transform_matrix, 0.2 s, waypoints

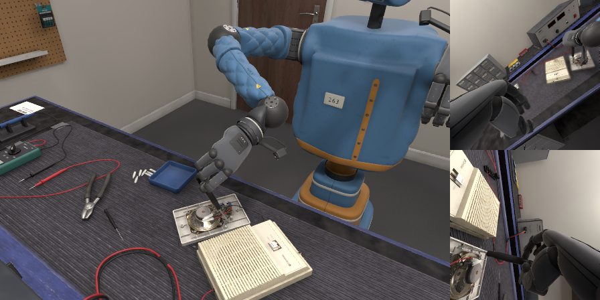R 715 -164 134, 43 -62 -66, 90 34 27, 0, tips 17 38 107, 25 60 109, 6 45 63, -14 43 56. L 438 201 280, 0 0 -100, -100 0 0, 22, tips 17 -27 124, 25 -66 125, 6 -66 125, -14 -67 121. Camera 1105 159 548, -69 -46 -55, -55 83 0
right matrix: -0.058 0.901 0.429 0.715 0.705 0.341 -0.621 -0.164 -0.707 0.267 -0.655 0.134; gripper: 0.000; thumb: 0.017 0.038 0.107; index: 0.025 0.060 0.109; middle: 0.006 0.045 0.063; ring: -0.014 0.043 0.056
left matrix: 0.004 -1.000 0.002 0.438 -1.000 -0.004 -0.003 0.201 0.003 -0.002 -1.000 0.280; gripper: 0.022; thumb: 0.017 -0.027 0.124; index: 0.025 -0.066 0.125; middle: 0.006 -0.066 0.125; ring: -0.014 -0.067 0.121

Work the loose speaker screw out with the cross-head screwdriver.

right matrix: -0.058 0.901 0.429 0.719 0.706 0.341 -0.621 -0.166 -0.706 0.267 -0.656 0.133; thumb: 0.018 0.043 0.105; index: 0.025 0.054 0.106
left ring: -0.015 -0.067 0.121
